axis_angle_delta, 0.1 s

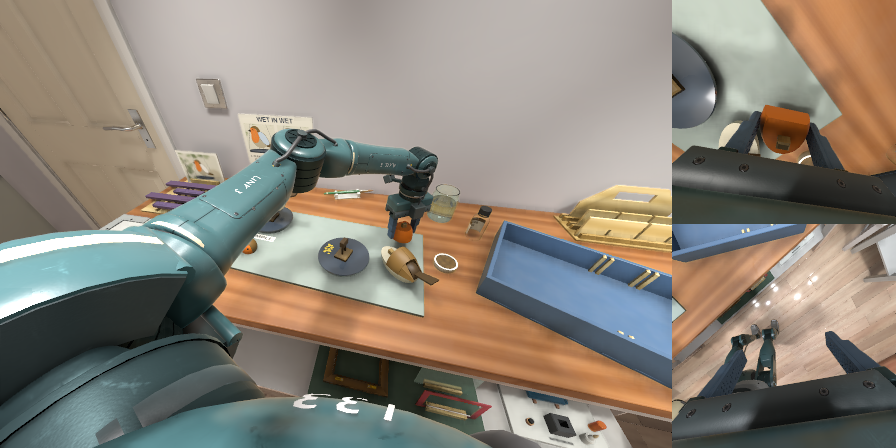R 354 -325 319, 0 0 -100, 0 -100 0, 110. L 612 188 68, 0 2 -100, 83 -56 -1, 62. Base. Head 36 39. Camera 99 51 491, 63 46 -62, 59 -81 0

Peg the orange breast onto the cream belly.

left position: -0.6 0.0 2.1; rotation: 0.00 0.00 -1.00 16.5; gripper: 5.0
base: 0.0 0.0 0.0
